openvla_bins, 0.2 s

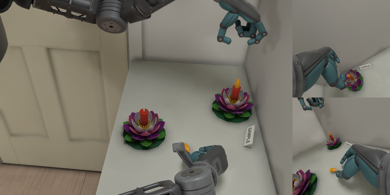R 128 143 781, -30 4 95, 92 -25 30, 16, tips 15 25 124, 15 68 125, 6 43 74, -10 40 66. L 242 -137 792, -1 80 60, -99 -7 8, 25, tips 16 -19 107, 16 -75 107, 6 -43 74, -10 -40 66. Base. Camera 647, 0 -77 -64

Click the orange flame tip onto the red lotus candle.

125 127 138 128 128 128 42 128 128 128 128 128 128 128 128 128 128 128 128 128 128 128 128 128 128 66 128 128 128 128 128 128 128 128 128 128 128 128 128 128 128
